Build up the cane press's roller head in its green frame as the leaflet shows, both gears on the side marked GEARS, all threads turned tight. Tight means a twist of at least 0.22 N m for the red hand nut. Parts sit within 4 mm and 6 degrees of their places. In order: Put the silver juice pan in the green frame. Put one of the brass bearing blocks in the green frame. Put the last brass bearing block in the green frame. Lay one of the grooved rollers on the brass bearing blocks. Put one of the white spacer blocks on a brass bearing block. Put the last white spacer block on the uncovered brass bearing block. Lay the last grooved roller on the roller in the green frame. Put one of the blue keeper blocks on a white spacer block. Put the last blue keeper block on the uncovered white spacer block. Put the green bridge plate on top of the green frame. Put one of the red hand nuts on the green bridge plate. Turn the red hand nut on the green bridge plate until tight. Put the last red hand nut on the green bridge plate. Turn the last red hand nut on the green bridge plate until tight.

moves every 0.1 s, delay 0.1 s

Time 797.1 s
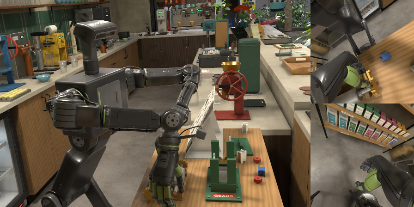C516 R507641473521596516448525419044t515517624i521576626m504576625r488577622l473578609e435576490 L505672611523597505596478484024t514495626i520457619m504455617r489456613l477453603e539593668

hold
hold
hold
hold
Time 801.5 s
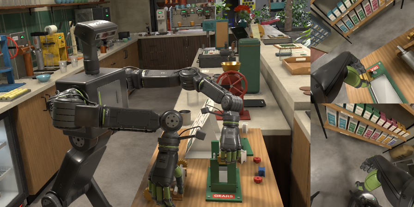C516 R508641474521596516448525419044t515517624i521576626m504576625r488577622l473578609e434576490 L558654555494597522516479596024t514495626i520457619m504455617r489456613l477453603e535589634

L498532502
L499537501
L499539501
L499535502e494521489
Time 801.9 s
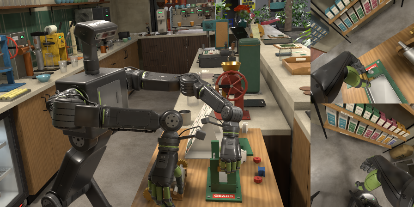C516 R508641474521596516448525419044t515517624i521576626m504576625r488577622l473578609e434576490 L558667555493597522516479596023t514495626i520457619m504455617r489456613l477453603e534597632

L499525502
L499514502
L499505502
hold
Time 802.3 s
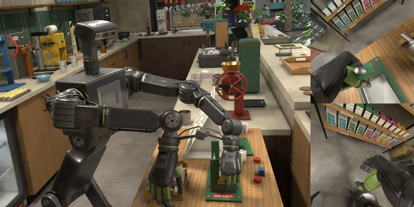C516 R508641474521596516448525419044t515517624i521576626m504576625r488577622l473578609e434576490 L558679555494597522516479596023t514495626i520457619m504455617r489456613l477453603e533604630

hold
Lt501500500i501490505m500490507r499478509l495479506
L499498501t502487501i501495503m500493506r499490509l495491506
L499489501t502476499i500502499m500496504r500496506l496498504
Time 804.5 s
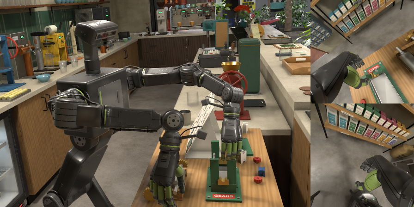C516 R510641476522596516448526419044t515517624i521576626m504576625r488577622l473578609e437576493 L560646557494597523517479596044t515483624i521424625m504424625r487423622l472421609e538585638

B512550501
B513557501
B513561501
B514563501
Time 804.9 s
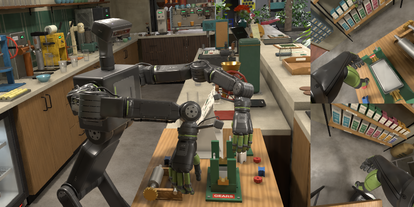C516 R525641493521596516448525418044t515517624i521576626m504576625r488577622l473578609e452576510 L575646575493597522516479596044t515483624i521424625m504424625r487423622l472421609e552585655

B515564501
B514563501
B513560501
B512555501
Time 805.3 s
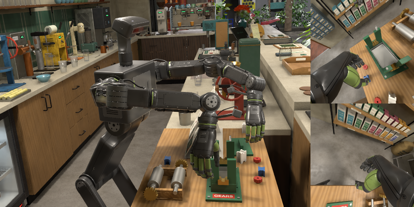C516 R544641515521596516448525418044t515517624i521576626m504576625r488577622l473578609e470576531 L593646596494597522516479597044t515483624i521424625m504424625r487423622l472421609e570585676

B511547500
B509538500
B506529500
B504518501
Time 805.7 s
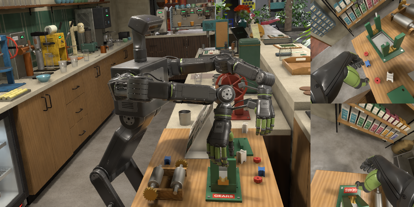C516 R559640532521597516448524418044t515517624i521576626m504576625r488577622l473578609e484576547 L608646614493597522516480597044t515483624i521424625m504424625r487423622l472421609e584585692

B502507500
hold
hold
hold
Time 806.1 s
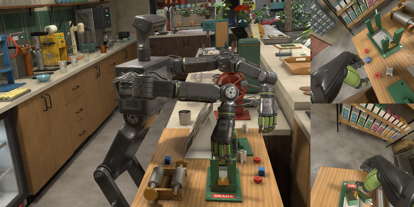C516 R561641535521596516448525418044t515517624i521576626m504576625r488577622l473578609e487576551 L610646616494597522516479597044t515483624i521424625m504424625r487423622l472421609e587585696

hold
hold
hold
hold
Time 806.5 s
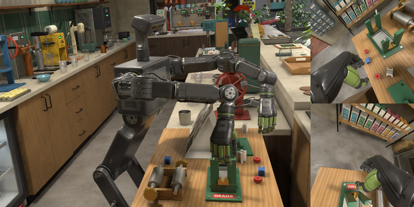C516 R561641535521596516448525418044t515517624i521576626m504576625r488577622l473578609e488576551 L610646616494597522516479597044t515483624i521424625m504424625r487423622l472421609e587585696

hold
R489501507499504501500t500495500i500505500m500505500r500506500l500506500
R479503515499509502500t500490500i500510500m500510500r500511500l500509500 L499499502
R466505524498516503500
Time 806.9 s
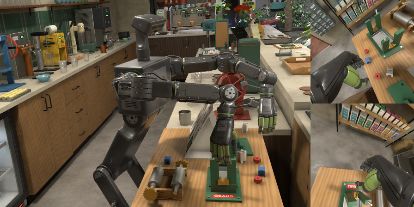C516 R560641536521597515446524419046t515516624i521577626m504578625r488578622l473580609e487576550 L610646616493597522516479597044t515483624i521424625m504424625r487423622l472421609e587585696

R455507530498521504500
R448510534498524505500m500502500l500501500
R446513534498525505500l500501500e485505495
R447518534499524506500l500502500e487505496
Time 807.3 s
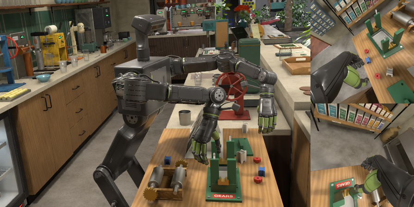C516 R542645547519598507424519437064t515507624i521586626m504586625r488587622l472588609e479577548 L610646617493597522516479597044t515483624i521424625m504424625r487423622l472421609e587585696

R449522533500524506500
R449524533500524506500
R449524533501524506500
R449524533502524506500
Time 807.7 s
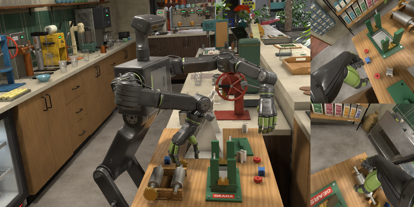C516 R520654561512599499406511468064t515507624i521586626m504587625r488588622l472590609e472581546 L610646617493597522516479597044t515483624i521424625m504424625r487423622l472421609e587585696

R450524532502524506500
R451525531502523506500e481513497
R455524528502521505500
R468521520502515503500
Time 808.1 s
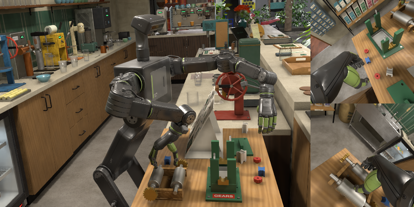C516 R499665575504600498400504502064t515507624i521586626m504587625r488588622l472590609e464587545 L610646617493597522516479597044t515483624i521424625m504424625r487423622l472421609e587585696

R483517512501508502500
R493509505
R498502502
hold
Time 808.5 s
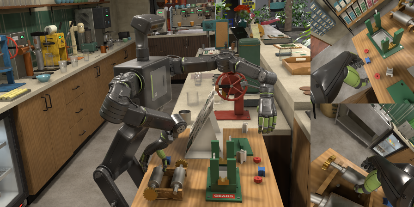C516 R489672581500600500401500517064t515507624i521586626m504587625r488588622l472590609e460591544 L610646617494597522516479597044t515483624i521424625m504424625r487423622l472421609e587585696

hold
hold
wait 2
R501499501
hold
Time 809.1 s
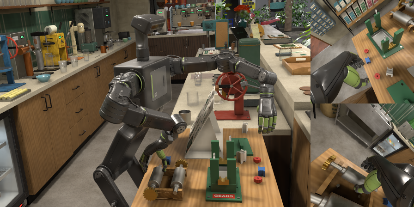C516 R489672581500600500401500517064t515507624i521586626m504587625r488588622l472590609e460591544 L610646617494597522516479597044t515483624i521424625m504424625r487423622l472421609e587585696

hold
hold
R499507501
R499515500
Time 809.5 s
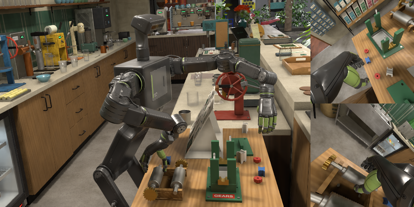C516 R490672581500600500401500517064t515507624i521586626m504587625r488588622l472590609e460592544 L610646617493597522516479597044t515483624i521424625m504424625r487423622l472421609e587585696

R499522501
R499525501e507515501
R499523501e505516501
R499518501e505511501
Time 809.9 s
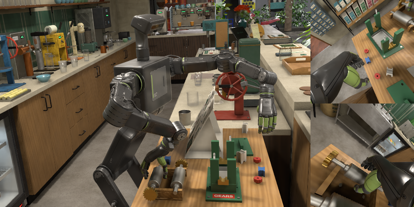C516 R489681581500600500401500517064t515507624i521586626m504587625r488588622l472590609e463595545 L610646617494597522516479597044t515483624i521424625m504424625r487423622l472421609e587585696

R499509501
hold
hold
Rt500506500i500496500m500495500r500496500l500496500 Lt500499500r500501500l500501500
Li500501500m500501500
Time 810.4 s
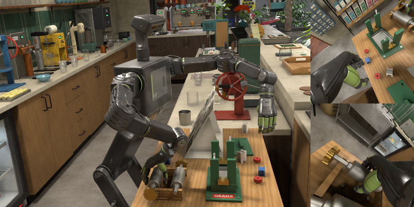C516 R489686581500600500401500517064t515507624i521586626m504587625r488588622l472590609e464598545 L610646617494597522516479597044t515483624i521424625m504424625r487423622l472421609e587585696

Ri500496500m500495500r500496500l500496500
Rt500504500i500496500m500495500r500495500l500496500
Rt500504500i500496500m500495500r500495500l500495500
Rt500504500i500495500m500495500r500495500l500496500
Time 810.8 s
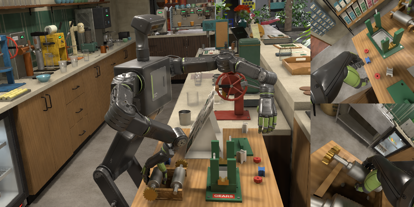C516 R489686581500600500401500517053t515513624i521581626m504581626r488582622l472584609e464598545 L610646617493597522516479597043t515482624i521424625m504425625r487424622l472422609e587585696

Rt500504500i500495500m500495500r500495500l500496500
Rt500504500i500494500m500495500r500494500l500496500
Rt500504500i500494500m500495500r500494500l500496500
Rt500499500i500494500m500494500r500494499l500496500
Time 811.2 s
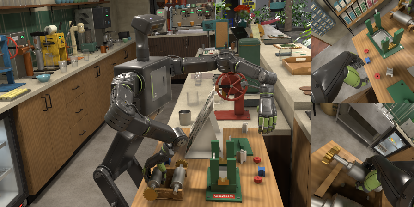C516 R489686581500600500401500517042t515517624i521575626m504574626r488576622l472578609e464598545 L610646617493597522516479597042t515482624i521424625m504425625r487424622l472422609e587585696

Rt500505499i500496499m500498499r500498499l500492500
Rt501521496i500490498m500496498r500497499
Rt503536490i500484496m500493497r500496499l500499500
Rt504539487i499482495m500491497l501498500
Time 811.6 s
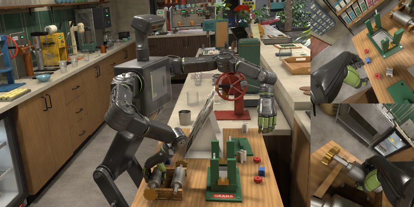C516 R489686581500600500401500517038t515518624i521571625m504571625r488573622l472574609e464598545 L610646617494597522516479597042t515482624i521424625m504425625r487424622l472422609e587585696

R501496501t503538487i499480494m500489497r500495499 L500499503500501500500
R501489502500501500500i499479494m500488497l501498500 L500501511499505501500
R501479502 L500503522499510502500
R503471502 L501507539499517503500
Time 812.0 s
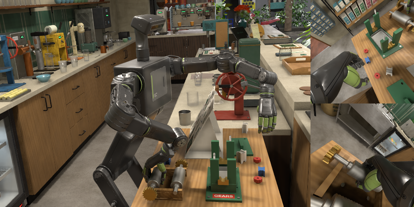C516 R489686580500600500401500516036t515520624i521571625m504572626r487574622l472575609e464598545 L610646618494597522519480596042t515482624i521424625m504425625r487424622l472422609e588586697

R507462503500501499500 L502510551498524503500
R520460503500501498500 L502512558498527504500
R532462503500500497500 L502512559499528505500e504510524
R544464502499500495500e527483502 L502513559500529506500e502508519
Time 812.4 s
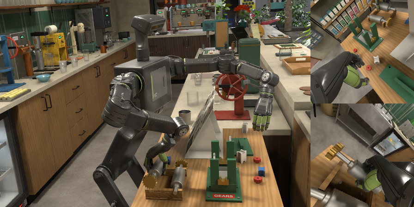C516 R493674581502600500401502517035t517521624i520571626m504571626r487573622l473574609e462594544 L612651637497598521549483585042t515482624i521424625m504425625r487424622l472422609e591591710

R551463502499500494500 L502512559500530506500e501508516
R555463502499500494500m501488495r501494499l499499500 L502512560500530505500
R554463504499500494500 L502512560501529505500
R553463504499500494500t500536487 L501512560502529505500
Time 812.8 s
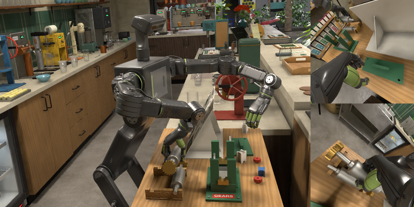C516 R515660580509600499402509517035t517521624i520571626m504571626r487573622l473574609e475587546 L614656662499598522582488556042t515482624i521424625m504425625r487424622l472422609e592594720

R553463503499500494500 L501512560503529505500e498504514
R555465503499500494500l500498500 L502512560503529504500e499502514
R556471503499500493500 L502512559504529504500e498502515
R554489503499500493500 L502513560504530504500e496501519
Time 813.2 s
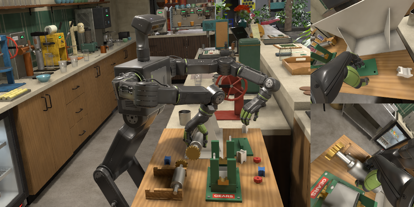C516 R539647581517599497403517517035t517521624i520571626m504571626r488573622l472574609e490581551 L616662687503597524598493517042t515482624i521424625m504425625r487424622l472422609e591596728

R549507502499500494500t499536487 L501512558504529503500e496500521
R533517501499500496500 L501512556505528502500e495500522
R517516500499500497500 L501513551504526502500e495501520
R504508500 L499513535503518502500
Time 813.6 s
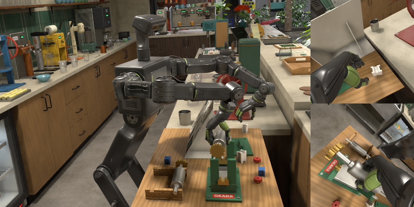C516 R560649581524597496404524517035t517521624i520571626m504571626r488573622l472574609e505583558 L619669712510596527596498474042t515482624i521424625m504425625r487424622l472422609e589596739

Rt498536487 L498511519502510500500
L498506507
L499502502
hold
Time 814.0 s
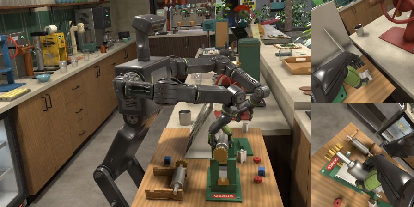C516 R562652581525597495405526517035t516521624i520571626m504572626r488573622l472574609e506584559 L619674722514595527590500456042t515482624i521424625m504425625r487424622l472422609e588597743

L499499500500500500500
hold
hold
R497495500 L498498499
hold
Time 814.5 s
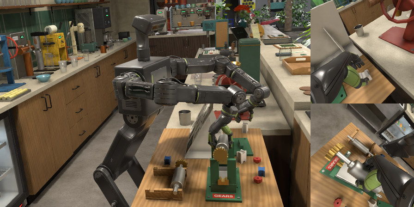C516 R562652581525597495405526517035t516521624i520571626m504572626r488573622l472574609e506584559 L619674722514595528590500456042t515482624i521424625m504425625r487424622l472422609e588597743

R497494500t497536487l501498500 L498498499
hold
hold
hold
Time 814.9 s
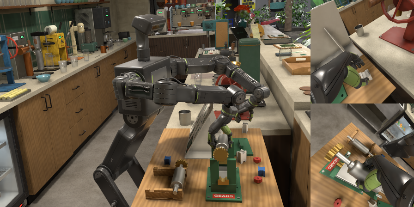C516 R562652581525597495405526517035t515521624i520571626m504572626r488574622l472575610e506584559 L619674722514595528590500456042t515482624i521424625m504425625r487424622l472422609e588597743

R498499500503497499500 L499508501
R498506498506494499500 L500518501
R498519498505495500500l500498500 L499521501
R498530498504496500500 L499518500500501500500
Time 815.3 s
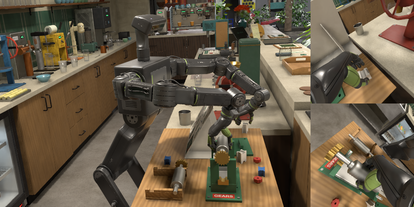C516 R562655580526596502404526513035t515521624i520571626m504572626r488574622l472575610e505586558 L619679722513595528590500457042t515482624i521424625m504425625r487424622l472422609e588599742

R498537500 L499510500
R498537500 L498503501
R498529501 L498499501
R497520501
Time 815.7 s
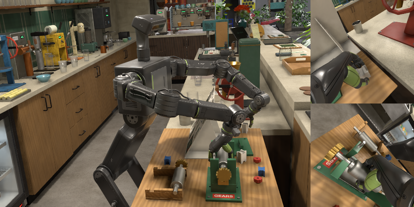C516 R562673580526596505404525511035t515521624i520571626m504572626r488574622l472575610e506594559 L619683722514595528590500456042t515482624i521424625m504425625r487424622l472422609e588602740

R498511501e503504503
R498506500
R498500500
hold
